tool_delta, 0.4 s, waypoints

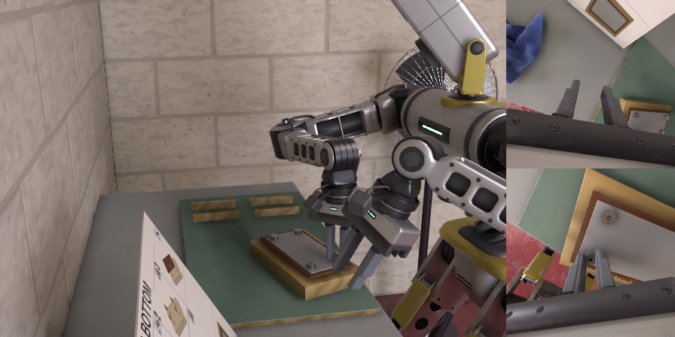R 161 517 1033, 0 100 0, -87 0 49, 15. L 140 420 776, -42 90 8, -44 -28 86, 33. Base. Camera 585, 0 31 95, 100 2 0

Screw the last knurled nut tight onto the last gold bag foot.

R500500501500500603485 L500500500 B500500500
